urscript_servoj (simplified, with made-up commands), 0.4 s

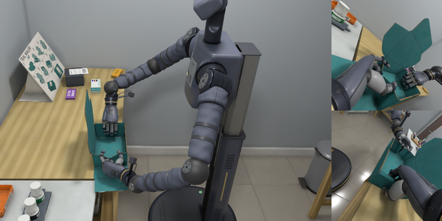R joints 37 34 -57 91 77 -63 -54, 459 -83 830, 0 0 -100, -1 100 0, 15, tips 14 35 123, 21 63 123, 5 65 123, -13 65 121, -28 76 109. L joints 24 52 -72 85 33 35 100, 464 142 870, 5 -99 -9, -100 -5 0, 31, tips 25 -15 123, 27 -78 125, 5 -44 75, -10 -40 66, -21 -39 60. Torso joints 772. Base. Camera 397 1325 1880, -11 -83 -54, -99 9 7
right: servoj([0.6407, 0.5893, -1.0013, 1.5807, 1.3455, -1.0991, -0.9358])
right: rq_move(216)
right: set_thumb([0.014, 0.035, 0.123])
right: set_index([0.021, 0.063, 0.123])
right: set_middle([0.005, 0.065, 0.123])
right: set_ring([-0.013, 0.065, 0.121])
right: set_little([-0.028, 0.076, 0.109])
left: servoj([0.4107, 0.9068, -1.2649, 1.4755, 0.5778, 0.6093, 1.7471])
left: rq_move(172)
left: set_thumb([0.025, -0.015, 0.123])
left: set_index([0.027, -0.078, 0.125])
left: set_middle([0.005, -0.044, 0.075])
left: set_ring([-0.010, -0.040, 0.066])
left: set_little([-0.021, -0.039, 0.060])
set_torso([0.772])
set_base([0.000, 0.000, 0.0000])

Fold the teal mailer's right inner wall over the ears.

right: servoj([0.6448, 0.5811, -1.0027, 1.5669, 1.3481, -1.1020, -0.9402])
right: rq_move(139)
right: set_thumb([0.015, 0.019, 0.124])
right: set_index([0.021, 0.078, 0.126])
right: set_middle([0.004, 0.074, 0.125])
right: set_ring([-0.013, 0.074, 0.122])
left: servoj([0.4046, 0.8840, -1.2747, 1.4232, 0.5621, 0.6354, 1.7361])
left: rq_move(173)
left: set_thumb([-0.002, -0.015, 0.120])
left: set_index([0.026, -0.078, 0.125])
left: set_little([-0.021, -0.039, 0.059])
set_torso([0.771])
set_base([0.000, 0.000, -0.0002])
